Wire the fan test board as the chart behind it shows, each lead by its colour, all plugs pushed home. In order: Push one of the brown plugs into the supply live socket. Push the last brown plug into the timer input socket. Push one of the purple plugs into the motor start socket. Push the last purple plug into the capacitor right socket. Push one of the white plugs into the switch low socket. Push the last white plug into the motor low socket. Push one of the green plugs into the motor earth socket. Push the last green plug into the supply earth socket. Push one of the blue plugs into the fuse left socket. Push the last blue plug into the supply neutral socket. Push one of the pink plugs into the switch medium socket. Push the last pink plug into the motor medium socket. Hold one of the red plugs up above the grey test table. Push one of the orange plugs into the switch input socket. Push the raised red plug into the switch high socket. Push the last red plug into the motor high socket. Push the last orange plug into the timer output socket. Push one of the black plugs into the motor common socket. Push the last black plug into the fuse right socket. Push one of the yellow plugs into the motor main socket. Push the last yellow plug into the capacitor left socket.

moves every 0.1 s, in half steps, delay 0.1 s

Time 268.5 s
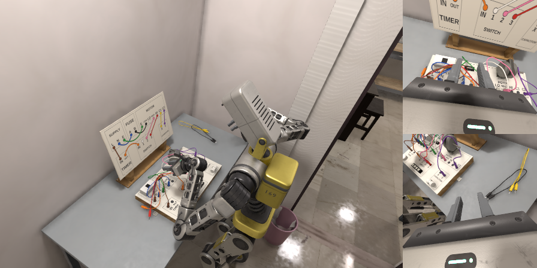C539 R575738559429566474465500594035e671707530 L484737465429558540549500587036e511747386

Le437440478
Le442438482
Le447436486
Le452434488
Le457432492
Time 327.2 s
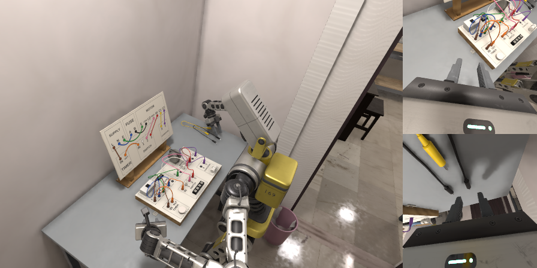C539 R564770580547577456567500574036e588700560 L478738388486566574598500518036e551691318

hold
R500500500
hold
R500500500500500500485
R500510500
R499522503502500499500
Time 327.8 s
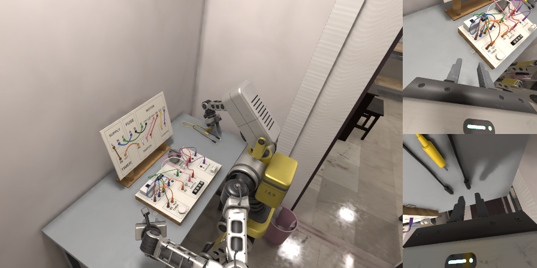C539 R564771580547577456567500574021e587700559 L478738388486566574598500518036e551691318

R499532503
R498536501
R500530500
R500520500
hold
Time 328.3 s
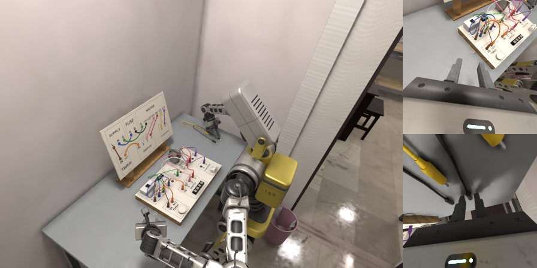C539 R564778580548577457567500574021e584706557 L478738388486566574598500518036e551691318

hold
hold
R500500500500500500479
hold
hold
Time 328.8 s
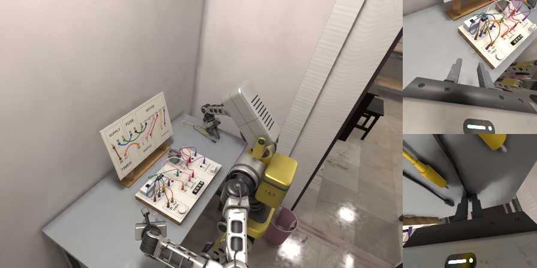C539 R564779580548577457567500574010e583706557 L478738388486566574598500518036e551691318

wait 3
R500492500
R500482500
R499468503502498503500
R499456507503496505500
R495446516507492512500e534446520
